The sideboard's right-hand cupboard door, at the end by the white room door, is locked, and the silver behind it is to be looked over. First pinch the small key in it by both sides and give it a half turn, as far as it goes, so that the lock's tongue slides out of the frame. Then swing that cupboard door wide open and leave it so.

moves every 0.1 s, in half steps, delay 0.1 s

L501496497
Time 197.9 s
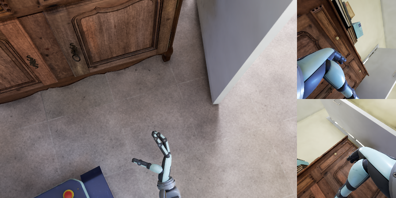C572 R506769294420487558558460571096t515488623i521606624m504606625r487607622e528720209 L358750280593486535538538416096t515512623i521394624m504394625r487393622e332722177

R502502499 L501500497
R501508497e498512505 L501508497e504512518
R499518498e499524504 L501518497e504522518
R500528500e499534504 L501528497e504532516
R502536499e498540507 L502534499e504538518
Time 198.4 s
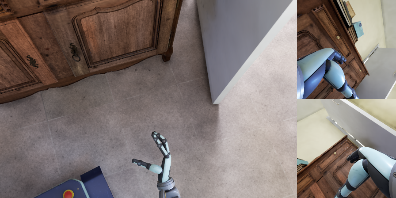C572 R506772294420487558558460571096t515488623i521606624m504606625r487607622e528722209 L358753280593486535538538416096t515512623i521394624m504394625r487393622e332724178

R502546499e493546511 L502542499e508542521
R500550500e490550514 L501548497e509544524
R499544498e495546510 L501544497e508542521
R499538498e498542505 L502536499e504540518
R501538497e498542505 L501534497e504540516
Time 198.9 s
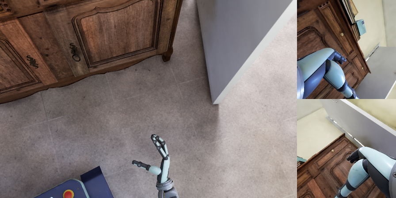C572 R506785294420487558558460571096t515488623i521606624m504606625r487607622e527734211 L358766280593486535538538416096t515512623i521394624m504394625r487393622e333736179

R502538499e499540504 L501534497e503540514
R500538500e499542504 L499538498e504542516
R500540500e498544505 L500540500e504542518
R501540497e499544504 L502536499e504542516
R501540497e499542504 L501536497e503542514
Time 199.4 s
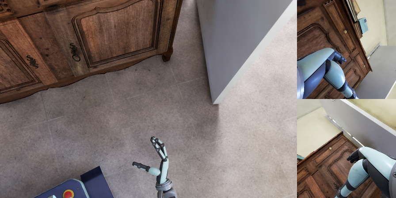C572 R506796294420487558558460571096t515488623i521606624m504606625r487607622e527745211 L358777280593486535538538416096t515512623i521394624m504394625r487393622e333747179

R500538500e499542503 L501536497e503542514
R500538500e499542504 L501538497e504542516
R501540497e498542505 L501540497e505542515
R502540499e498542505 L502538499e505542515
R500540500e498542505 L502538499e503542514
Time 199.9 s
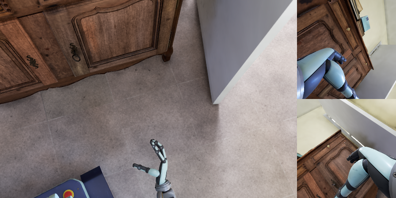C572 R506807294420487558558460571096t515488623i521606624m504606625r487607622e527757210 L358788280593486535538538416096t515512623i521394624m504394625r487393622e333758179

R500536500e501542502 L499534498e502542512
R500538500e499542504 L499538498e505542513
R499540498e499542504 L501538497e505542513
R500538500e499542504 L502536499e503540514
R502536499e499540503 L501534497e502540512
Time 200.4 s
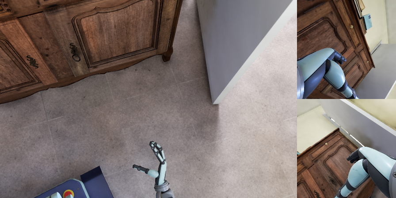C572 R506819294420487558558460571096t515488623i521606624m504606625r487607622e527768211 L358799280593486535538538416096t515512623i521394624m504394625r487393622e333769179

R502532499e502538499 L501530497e502538510
R499524498e506530493 L502522499e498534505
R500512500e506518498 L502512499e501522508
hold
R502500499 L499498498
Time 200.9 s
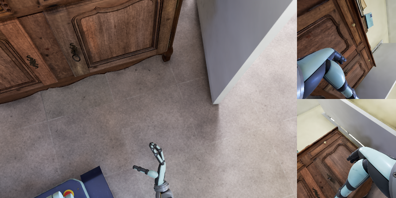C572 R506825294420487558558460571096t515488623i521606624m504606625r487607622e528776209 L358806280593486535538538416096t515512623i521394624m504394625r487393622e332779178

hold
hold
hold
R493498509t500502501i500498501m500498500r500498500
R484496525499502498500t500505501i500495501m500494500r500494500
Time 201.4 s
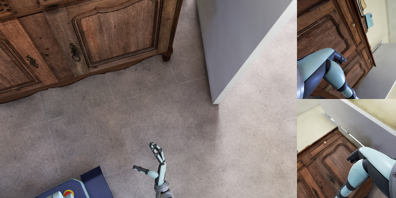C572 R506825295420487558558460571096t515488623i521606624m504606625r487607622e528776209 L358806280593486535538538416096t515512623i521394624m504394625r487393622e332778178

R472492544499502496500t500509501i500491501m500491500r500491500
R462488559501502496500t500510501i500490500m500489500r500490500
R453486570500504494500t500511500i500490500m500489500r500490500
R445484578497504492500t500511500i500490500m500489500r500489500
R442480581497504492500t500511500i500490500m500489500r500489500
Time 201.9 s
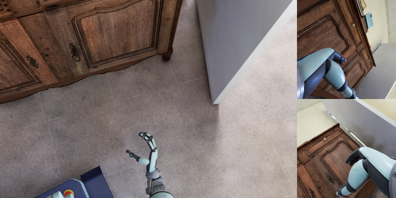C572 R496822310421491560558458570075t515502625i521591625m504592625r488593622e526778213 L358806280593486535538538416096t515512623i521394624m504394625r487393622e332778178

R442480579499506492500t500511500i500489500m500489500r500489500
R441480577499506492500t500511500i500489500m500489500r500489500
R438480576497504492500t500510500i500490500m500490500r500490500
R436478575497504491500t500503500i500495500m500495500r500495500
R436476575498506490500t500502500i500496500m500496500r500496500
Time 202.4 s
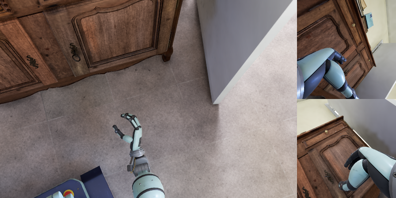C572 R478817332423497564558455568042t515518625i521575625m504575625r488576622e518783222 L358806280593486535538538416096t515512623i521394624m504394625r487393622e332778178

R435474573498508490500t500499500i500499500m500499500
R432474570498508488500t500507499i500495499m500498499
R431474568498506488500t500501500i500499500m500499500
R431472568497506486500t500503500i500499500
R430472566495508487500t500499500i500502500
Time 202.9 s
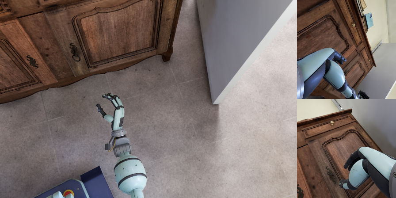C572 R460811353427507569557450565036t515521624i521571625m504572625r488573622e505788233 L358806280593486535538538416096t515512623i521394624m504394625r487393622e332778178

R429470567496510484500i500501500
R429470568496510482500
R434472569496510482500
R445480565496510482500
R457486558496510484500
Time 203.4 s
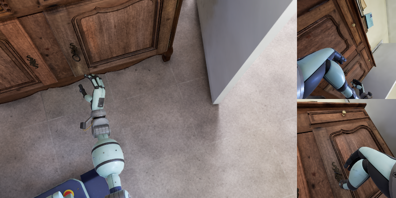C572 R441804372436520574554443562037t515521624i521573625m504572625r488573622e484790245 L358806280593486535538538416096t515512623i521394624m504394625r487393622e332778178

R473490542498508488500
R486494526499506492500
R494496513
hold
hold
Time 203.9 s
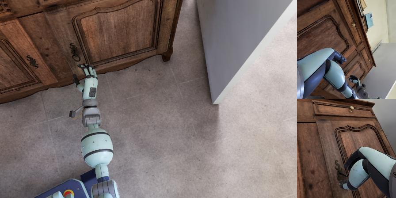C572 R436803381442526577553440560037t515520624i521573625m504572625r488573622e473787253 L358806280593486535538538416096t515512623i521394624m504394625r487393622e332778178

hold
hold
hold
R503496497
hold
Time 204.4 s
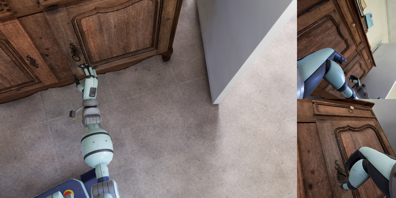C572 R436802381442526577553440560037t515520624i521573625m504572625r488573622e473787253 L358806280593486535538538416096t515512623i521394624m504394625r487393622e332778178

R501496497
hold
hold
R498498505499500498500t500501500i500499500m500498500r500498500
R495500515t500504500i500496500m500496500r500496500
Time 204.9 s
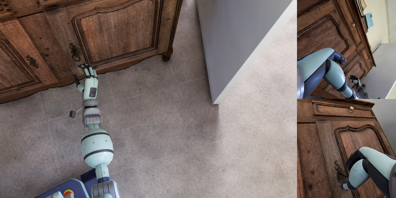C572 R436802381442526577553440560037t515520624i521573625m504572625r488573622e473787253 L358806280593486535538538416096t515512623i521394624m504394625r487393622e332778178

R493498528501500497500t500509498i500495499m500498499
R490498538502500495500t500501500i500499500m500499500r500499500
R488498538t500501500i500498500m500497500r500497500
R488498536499500498500t500501501i500497501m500496501r500495500
R491496533499500498500m500495500r500495500
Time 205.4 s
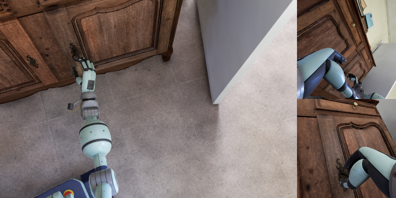C572 R433803390443527578551438559029t515525624i521568625m504568625r488568622e471783263 L358806280593486535538538416096t515512623i521394624m504394625r487393622e332778178

R493496526t500503500i500495500m500495500r500496500
R495496517t500504500m500497500
R497496510t500504500
R499496503t500509498i500495499m500498499
Rt500499500i500499500m500499500
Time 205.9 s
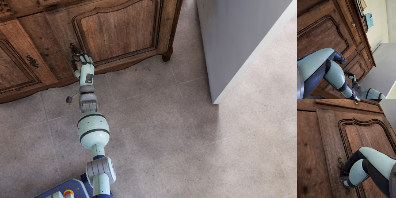C572 R431803397443528577550437559017t515530624i521563625m504563625r488563622e469777272 L358806280593486535538538416096t515512623i521394624m504394625r487393622e332778178

Rt500501500i500499500m500499500
Rt501509498i500495499m500497499r500495500
Rt500501501i500498500m500497500r500497500
Rt499502501i500497500m500496500r500495500
Rt499500502i500502501m500496501r500495500
Rt500503500i500502500m500501500r500495500
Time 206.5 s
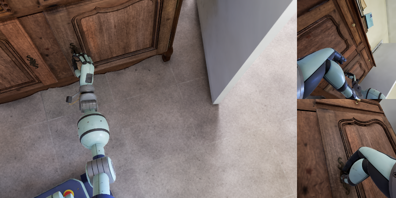C572 R431803397443528578550437559009t515535624i521559625m504559625r488560622e469777273 L358806280593486535538538416096t515512623i521394624m504394625r487393622e332778178

Rt500505500m500501500r500494500
Rt500506500r500499500
Rt500503500m500499500r500499499
Rt502516493i500491497m500495498r500498499
Rt504529485i499483494m500490496r501494497
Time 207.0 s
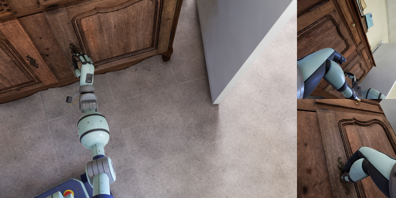C572 R431803397443528578550437559007t515538625i521561625m504560626r487557622e469777272 L358806280593486535538538416096t515512623i521394624m504394625r487393622e332778178

Rt505536478i499479491m501487494r501492497
Rt505535479i499482492
hold
Rt504535480
hold
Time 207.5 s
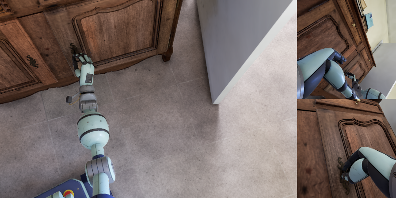C572 R431803397444528578551437559002t516541623i522557624m505558625r487555622e469776273 L358806280593486535538538416096t515512623i521394624m504394625r487393622e332778178

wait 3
R497494497
hold
hold
R499494496496498508500
R499494496494498517500
R499494496489496529500
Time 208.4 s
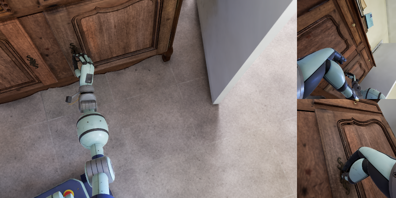C572 R431803397443526578553439559002t516541624i522557624m505558625r487555622e468776273 L358806280593486535538538416096t515512623i521394624m504394625r487393622e332778178

R501496497487496539500
R501496497483498547500
R501496497481498554500
R501498497482498556500
R501498497481498554500
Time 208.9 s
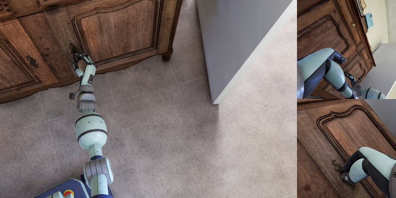C572 R432803397435511576571474565002t516541624i522557624m505558625r487555622e467777272 L358806280593486535538538416096t515512623i521394624m504394625r487393622e332778178

R499498496481496554500
R499500496482496556500
R499500496482498556500
R499500496482498556500
R496500495482496556500
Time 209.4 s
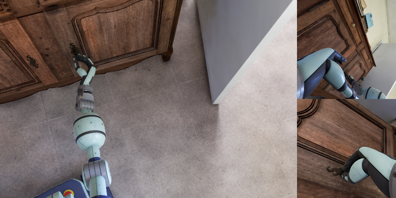C572 R433803397435490575573522565002t516541623i522557624m505558625r487555622e465777270 L358806280593486535538538416096t515512623i521394624m504394625r487393622e332778178

R496500495482496556500
R496500495482496556500
R493500494484496555500
R493500494484498555500
R493498492482498556500
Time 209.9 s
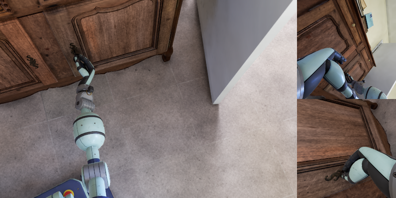C572 R434803398445471578550564559002t516541624i522557624m505558625r487555622e465778269 L358806280593486535538538416096t515512623i521394624m504394625r487393622e332778178

R491498493483496557500
R491498493485496557500t503534481i498482492m499488494r501493497
R490496491484498555500
R490496491484498555500
R490494491485498557500
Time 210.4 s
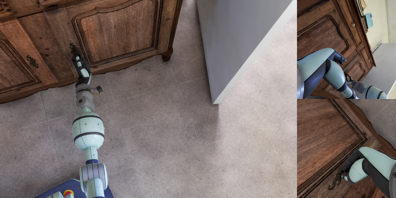C572 R434804398463461584510588546002t517540624i524557624m503557624r488554621e463778268 L358806280593486535538538416096t515512623i521394624m504394625r487393622e332778178

R492492490484498555500
R490492491484498555500e504498505
R490492491485498557500
R492492490484498555500t500535481m502491496r501495498
R490492491484498555500
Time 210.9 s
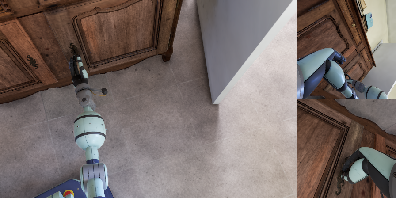C572 R434806398483461590463588531002t518540624i524556624m503556624r488553621e463778268 L358806280593486535538538416096t515512623i521394624m504394625r487393622e332778178

R490492491484500555500
R490492491486500554500
R490492491486500550500
R492492490487500545500
R493492492488500538500
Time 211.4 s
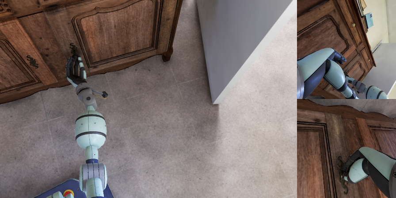C572 R433806398498471596426564518002t518540624i524556624m505556624r488553621e462778268 L358806280593486535538538416096t515512623i521394624m504394625r487393622e332778178

R491492493491502533500
R493492492492502531500
R493492494493502528500t501538479i497488494r501493497
R493492494496502523500i497490495
R493492494497502516500i497492496
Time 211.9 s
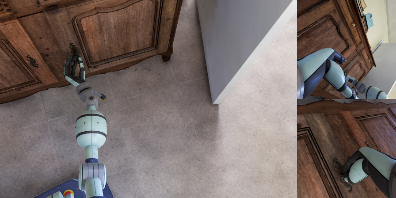C572 R433806397504481598411544512003t515536625i522550622m505557624r488558622e461778269 L358806280593486535538538416096t515512623i521394624m504394625r487393622e332778178

R493492494497504510500
Rt504540479i499494497r501491496
hold
Ri501495498
R495492493502502506500
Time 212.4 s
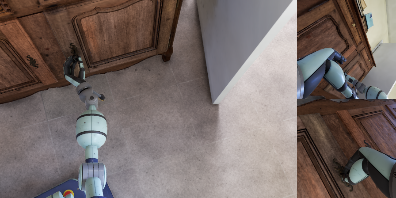C572 R433807397505483598410541512003t514536625i520550622m505557624r488558622e461778269 L358806280593486535538538416096t515512623i521394624m504394625r487393622e332778178

R497492491t505540479r501492497
R499492485501502504500
R503492480501500502500
R507494472501496502500
R515494458502494499500
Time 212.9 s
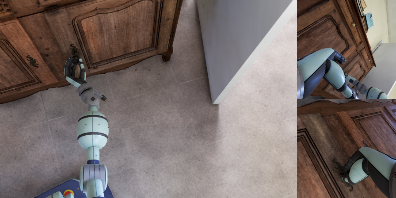C572 R434806396503483598409541510003t514536625i521551622m505558625r488559622e463779267 L358806280593486535538538416096t515512623i521394624m504394625r487393622e332778178

R523494447505490496500
R536496429508484493500
R548496416507482491500e563532439
R558494413506480493500e591526439
R562494413505478496500e609514447
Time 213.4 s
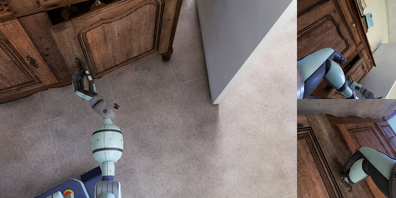C572 R443806379486480597412548497002t515538624i521552623m505558625r488558622e475787254 L358806280593486535538538416096t515512623i521394624m504394625r487393622e332778178

R565496416504476501500e595506452
R569496420503476503500
R572494424501478504500
R576494428501478502500
R580494433503478503500t504538479i499492497m499488495
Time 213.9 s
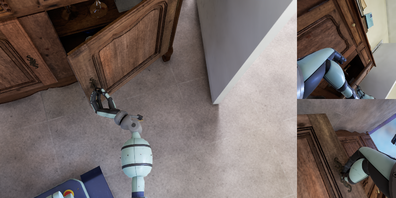C572 R461806358463479591416550477002t515538624i521552623m505558625r488558621e501788240 L358806280593486535538538416096t515512623i521394624m504394625r487393622e332778178

R583494436503476503500
R584494439501476504500
R588494442501478504500
R590492448501478504500
R590492454501478504500m501487494
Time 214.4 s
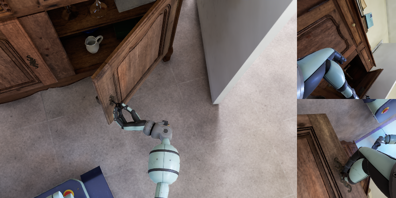C572 R484807342443479579424550458003t515538624i521552623m503558625r488558621e518783235 L358806280593486535538538416096t515512623i521394624m504394625r487393622e332778178

R584492461501480504500
R573492467501484504500
R559492476501488504500
R546492481499490504500t503530486i499495498m501490495r500494498
R533490486499494504500t501511496i500498499m501496498r500498499
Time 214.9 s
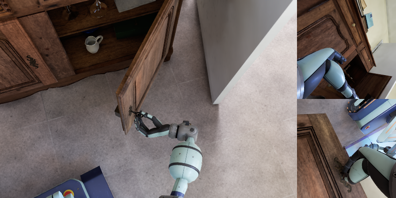C572 R503807334429479568433550445003t515538624i521552623m503558625r488558621e530775241 L358806280593486535538538415096t515512623i521394624m504394625r487393622e332778178

R522490490501496504500t500499500i500501500m500501500r500501500
R512492493
R505494496m499501500r500501500
Rt499499500i500500499m500501500r500501500
Rt499497500i500502500m500503500r500503500
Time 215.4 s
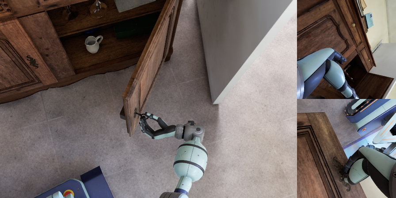C572 R507806332428478565434549443007t516536625i521555623m503560625r488559622e532772243 L358806280593486535538538416096t515512623i521394624m504394625r487393622e332778178

Rt499491500i500508501m500507500r500507500
Rt500493500i500512502m500507500
Rm501504500
R501498497t500499500i500504501m501499500r499500500
R510498492t500497500i500504501m501502500r499503500
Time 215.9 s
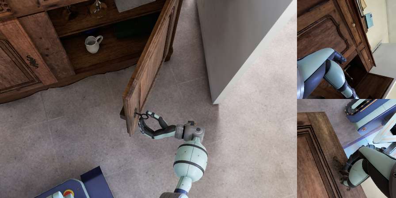C572 R507806332428478566434549444024t515528625i521567625m504567625r488566622e532772243 L358806280593486535538538416096t515512623i521394624m504394625r487393622e332778178

R522496485498502501500t500494500i500506500m500505500r500506500
R529486470497508503500t500490500i500510500m500509500r500510500
R526474454498516507500t500489500i500511500m500510500r500511500
R502462448497524510500t500488500i500511500m500511500r500511500
R478454451494530513500t500489500i500511500m500511500r500511500
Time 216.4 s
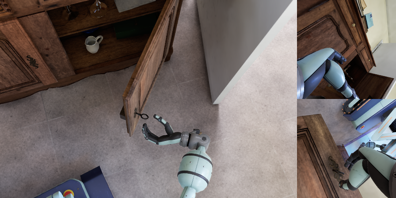C572 R513802325435477572427546449045t515517625i521578625m504576625r487577622e534773234 L358806280593486535538538416096t515512623i521394624m504394625r487393622e332778178

R461452457494534513500t500491500i500509500m500509500r500509500
R449452465494534513500i500504500
R445454478495534515500
R442456487495534515500e450510429
R443458495494534513500e472496442
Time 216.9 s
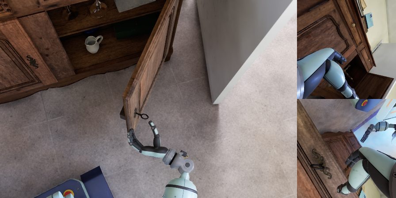C572 R502789317465477591409533473065t515507625i521588625m504587625r487588622e523778204 L358806280593486535538538416096t515512623i521394624m504394625r487393622e332778178

R446462503494534513500e492486456
R450464514495534515500e508484476
R456468525495534515500e521486499
R467472538494534513500e537490525
R480476550494534513500e551490552
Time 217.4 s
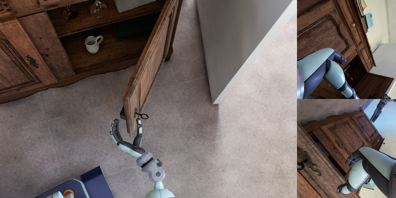C572 R489779321499480598402519503066t515507625i521588625m504587625r487588622e521774191 L358806280593486535538538416096t515512623i521394624m504394625r487393622e332778178

R504482558493530511500e555490569
R526490559495524508500e546492575
R540496534498516505500
R546498504499508503500
R552498485500506500500
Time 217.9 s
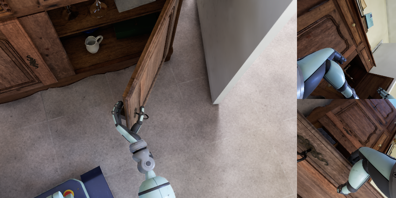C572 R495776333522486596404512524066t515507625i521588625m504587625r487588622e531772202 L358806280593486535538538416096t515512623i521394624m504394625r487393622e332778178

R558500479500506500500
R573500471500508500500i500497500
R584500467500510500500
R590500467500512500500i500497500
R593498468500512500500
